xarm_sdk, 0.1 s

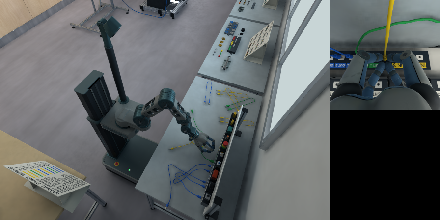R 733 74 83, 80 0 -60, 43 71 57, 14, tips 0 -20 157, 19 0 156, 0 13 154, -12 0 154. Base. Camera 706 -614 1385, -26 53 -81, 90 43 -1
arm.set_servo_cartesian([733.1, 74.3, 83.4, 136.8, 34.3, 120.9])
arm.set_gripper_position(73)
arm.move_thumb(0.0, -20.2, 156.9)
arm.move_index(19.5, 0.0, 156.5)
arm.move_middle(0.0, 12.6, 153.7)
arm.move_ring(-12.1, 0.0, 153.7)
base.move(0.0, 0.0, 0.0)

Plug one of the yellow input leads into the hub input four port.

arm.set_servo_cartesian([740.7, 79.2, 76.7, 138.8, 33.2, 122.5])
arm.set_gripper_position(0)
arm.move_thumb(0.0, -16.5, 155.1)
arm.move_index(12.9, 0.0, 153.6)
arm.move_middle(0.0, 11.7, 153.2)
arm.move_ring(-11.1, 0.0, 153.3)
